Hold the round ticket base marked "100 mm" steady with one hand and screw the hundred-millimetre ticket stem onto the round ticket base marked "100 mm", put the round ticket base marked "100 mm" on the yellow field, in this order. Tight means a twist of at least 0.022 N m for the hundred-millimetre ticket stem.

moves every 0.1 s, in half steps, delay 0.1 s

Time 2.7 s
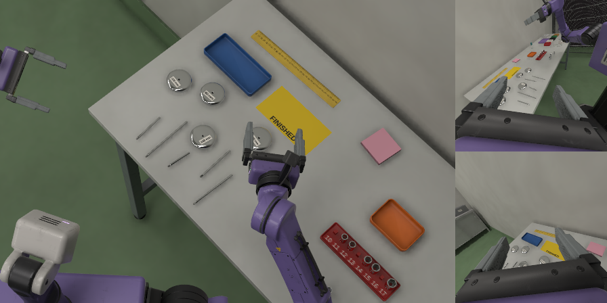C566 R537853422505526596599511492094e562902321 L419872454593529477467535412094e339845388

hold
R500508506497502501500
R500520515496504501494
R502540532491510503500
R506558552486514504494
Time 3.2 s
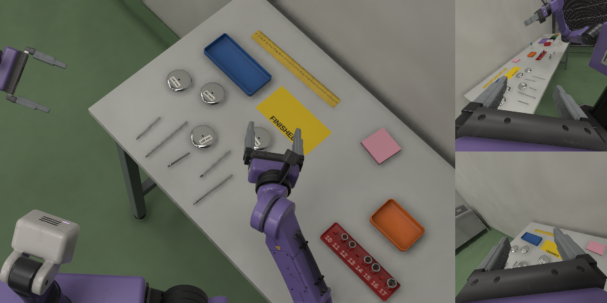C566 R537855423506527596599511491088e562902321 L419872454593529477467535412094e339845388

R501578568482518505500
R494594578477522505494
R477608577475526507500
R463618570472528508494
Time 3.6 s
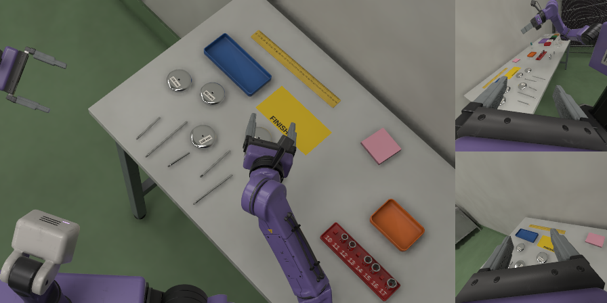C566 R537866433514537592597512480076e564897324 L419872454593530477467535412094e339845388

R448622557472530508500
R437624545472530508493
R430626528470530507500
R428628515470530507494
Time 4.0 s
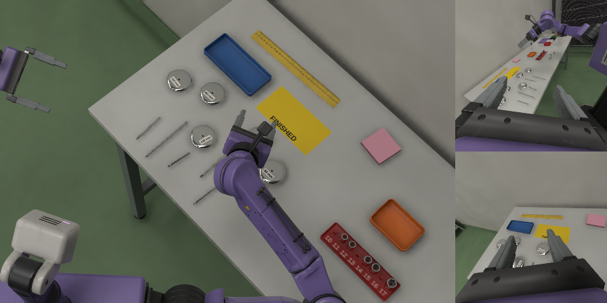C566 R530885442526551582592512464063e565886333 L419872454593530477467535412094e339845388

R427628498470530509500
R429630486470532509493
R433632479468532509500
R438634478468532509496
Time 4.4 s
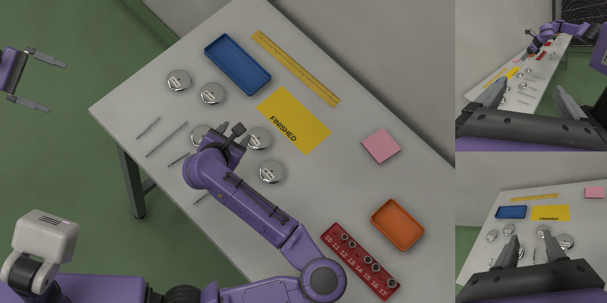C566 R519905442535564568585509447050e562875347 L419872454593530477467535412094e339845388

R444624486468530509500
R451608495472526508500
R461586502479520506500
R471566505484516505500
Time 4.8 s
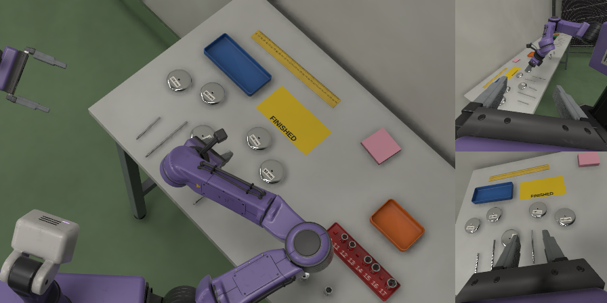C566 R510923441542575551575503434046e555868362 L419872454593530477467535412094e339845388

R482544505
R489524503493506502497
R495510503497502501497
hold
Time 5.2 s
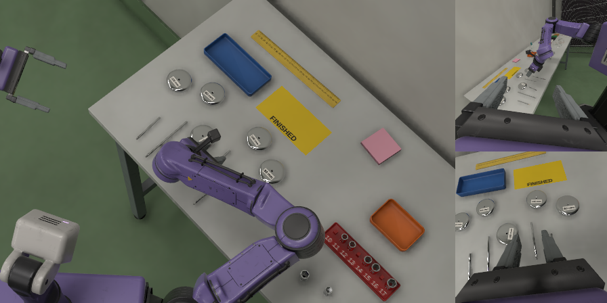C566 R507930441544579544571500430043e551868370 L419872454593530477467535412094e339845388

R500500500
hold
hold
R504520501500500500496
R508540502500500500491
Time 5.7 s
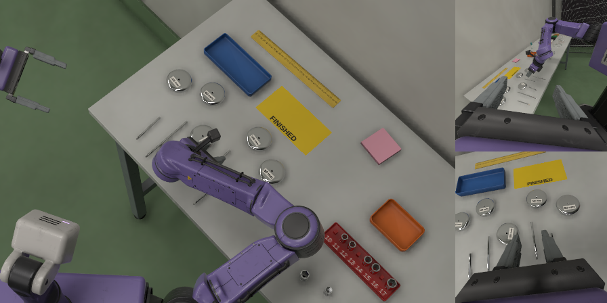C566 R507930441543579544571500429039e551868371 L419872454593529477467535412094e339845388

R510562503
R511572504e501534511
R508570501e501534511
R506562500
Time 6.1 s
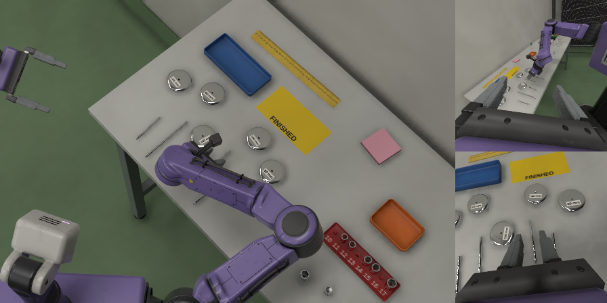C566 R509939442543579543571500429034e551871372 L419872454593529477467535412094e339845388

R503544499
R500530500
hold
hold
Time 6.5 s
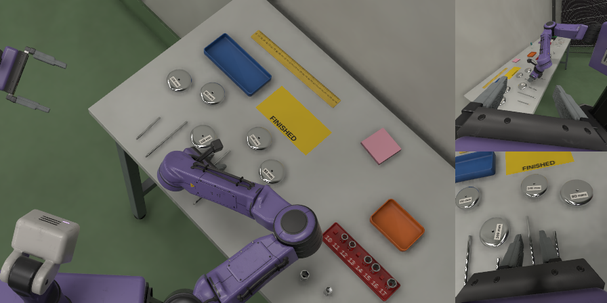C566 R509946442544579544571500429034e551874373 L419872454593530477467535412094e339845388

hold
R500506500
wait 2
R500506500499500502466
hold
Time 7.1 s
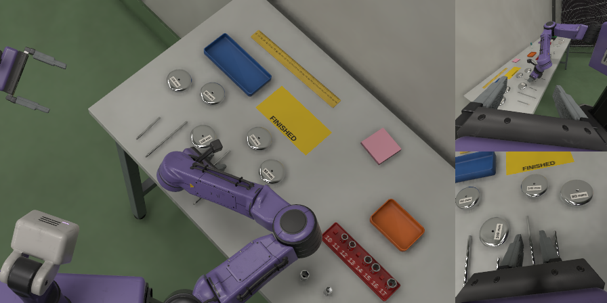C566 R509946442544578544571500429034e550874373 L419872453593529477467535412094e339845388

hold
hold
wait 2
R499478502 L506504500503502499500
R499450502500498500500 L513508500507504498496
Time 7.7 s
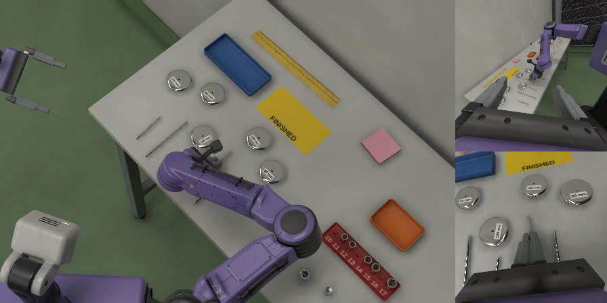C566 R509946442544579544571500429004e551875373 L419871453593529477467535412094e339845388

R499420502502490501500 L518510497509504499500
R496406501506478500500 L521510494513506498496
R494416500510466501500 L528514490518506497500
R491434503512458502500 L537518489522508497495
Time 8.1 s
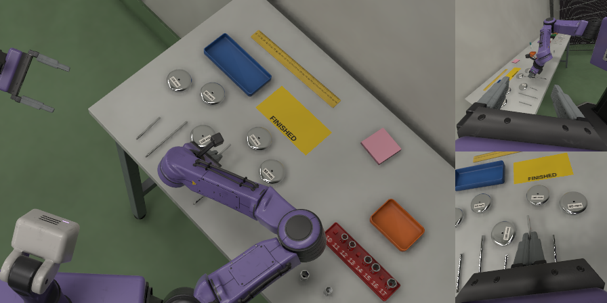C566 R509935442540578548575502434004e552872370 L422873453592530476465540415087e340846389

R491452508512452502500 L545524489525510495500
R491464510514450502500 L550526489527512496495
R490470511514448502500 L552528489529514495500
R490472511514448502500 L554530488531514495496
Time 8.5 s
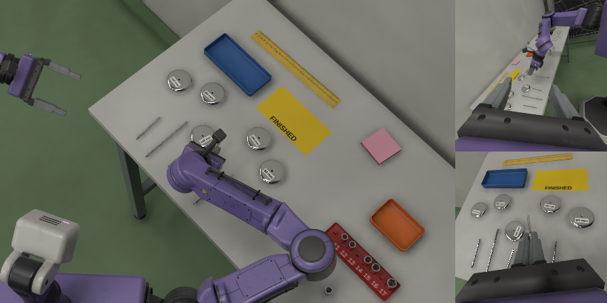C566 R508928443526575561589506454004e558873360 L428876452592531475462551423077e342846390

R489474509514448502500 L554530488531514495500
R489476509513448504500 L554530488531514495495
R490478505513448504500 L552530487531512495500
R489480503515448505500 L552530487529512495495
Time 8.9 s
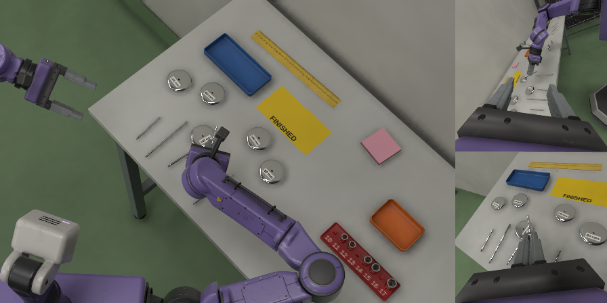C566 R506924445507571570598509481004e562878350 L437881450590533473458564436068e346847392

R488480498515448505500 L553530486531512495500
R487482494516448503500 L554528488532514493496
R487482489514448502500 L554530488531514495500
R486482485514448502500 L554530490531514495495
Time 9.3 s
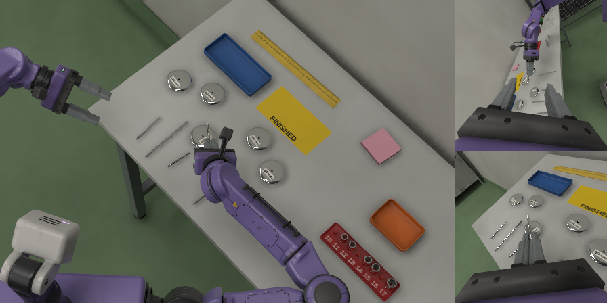C566 R504921444486566574599512509004e564884339 L445886448590535472456574450059e350847394

R485482482513448504500 L554530488531514495500
R484482478515448505500 L552528487531514495495
R483484480515448505500 L552530487530512493500
R485484482515448505500 L552528487530512493496
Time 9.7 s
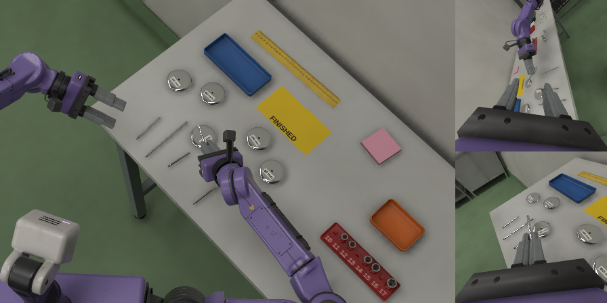C566 R502919442464560572592512536004e565889331 L453890446588537471454582466049e355849397

R485484487514448502500 L554530488530512493500
R487482489514448502500 L554530488531514495495
R487482489514448502500 L554530488531514495500
R487484487513448504500 L554528488531514495496
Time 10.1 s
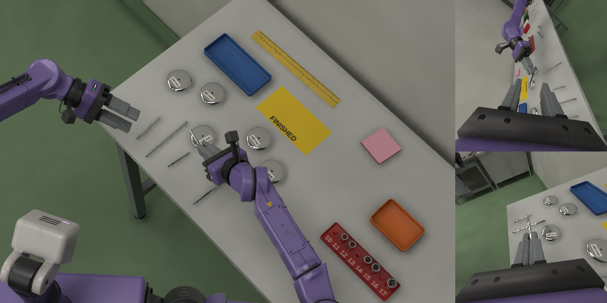C566 R500916439445555563579510560004e565891328 L461895444587539471455588483040e359851399

R487484487513448504500 L552530489531512495500
R487482487515448505500 L549528491529512495497
R488484486515448505500 L545524491527510496500
R490484486516448503500 L537520491522510497500
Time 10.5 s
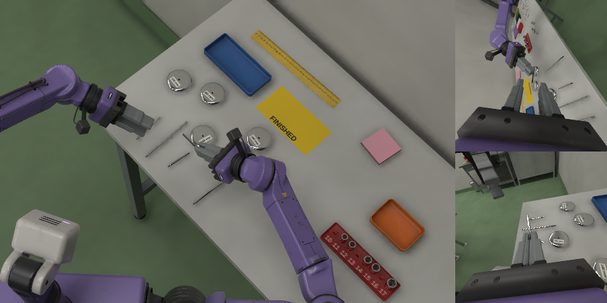C566 R498914438429550550560506580004e565890331 L469899443586541471457590500033e365853400

R492484487514454502500 L530516493518508497500
R493486489512460502500 L523512495513506498500
R494490492508470502500 L518510495509504499500
R496494494506478502500 L514508496509502499497
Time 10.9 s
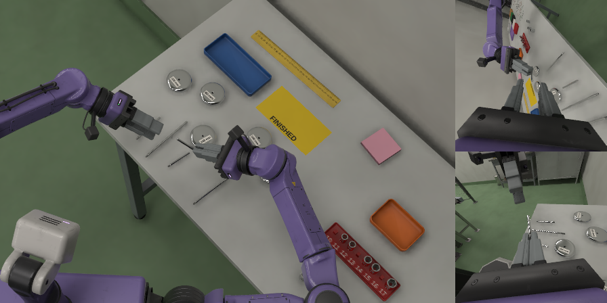C566 R497912436418546535539501592004e565887335 L474902442586543472459590511033e369854401

R497496495504486501500 L509506499
hold
hold
hold
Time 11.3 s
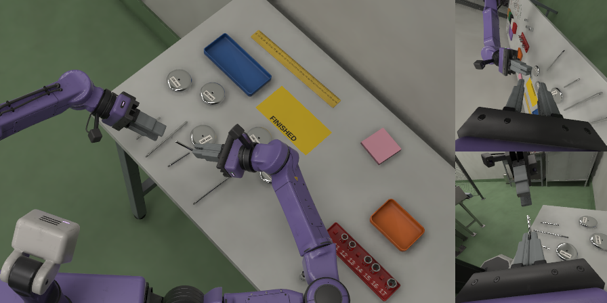C566 R496911435415544529532499595004e565885338 L476903442586543472459590514030e370855401

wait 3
L525512489
L548526482
L567536475
L569534476
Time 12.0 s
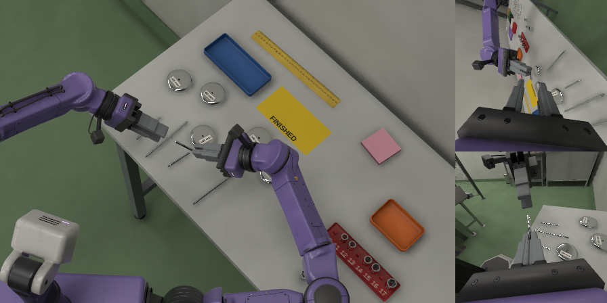C566 R496911435415544529532499595004e565885338 L478904441586543472459590514030e372856402

L550526482
L529516488
L511506497503498499500
hold
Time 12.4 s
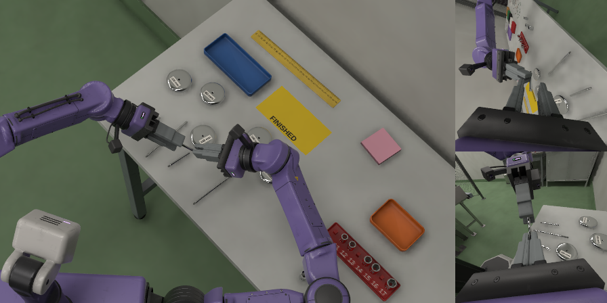C566 R496911435415544529532499595004e565885338 L487909438586543472459590514030e378858402

L500500500
L500500500500500500470
hold
hold
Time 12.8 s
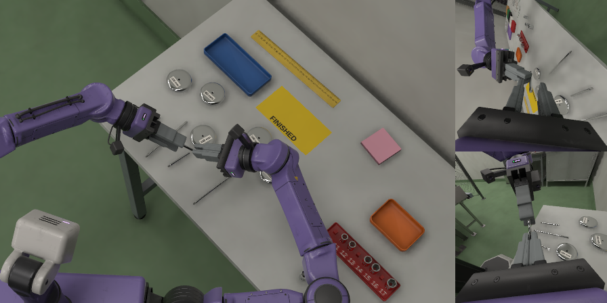C566 R496911435415544529532499595004e565885338 L487909438586543473459590515021e378858402

hold
hold
hold
R500500500500500500522
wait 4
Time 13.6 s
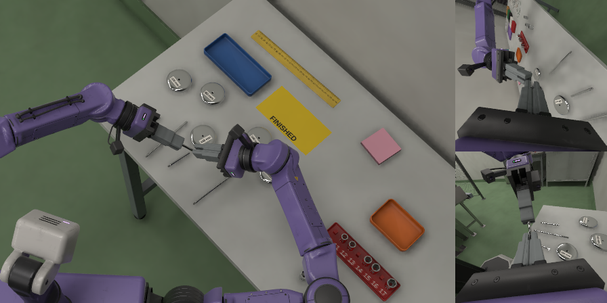C566 R496911435415544529532499595004e565885338 L487909438586543473459590514005e378859403

hold
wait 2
R505486497
R518460495500502500500
R525450500498512499507 L496498501501498503500
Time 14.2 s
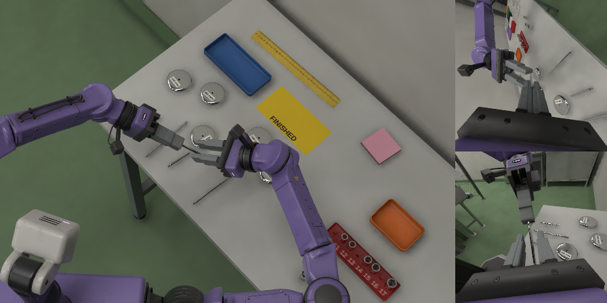C566 R496911435415544529532499595026e565885338 L487909437586543473459590514005e378859403

R524462512498526499500 L491496501501498509500
R515486526498540499507 L484496505505500516500
R507512536499548497500 L477494507508502526500
R504528541499554497507 L467494510512502535500
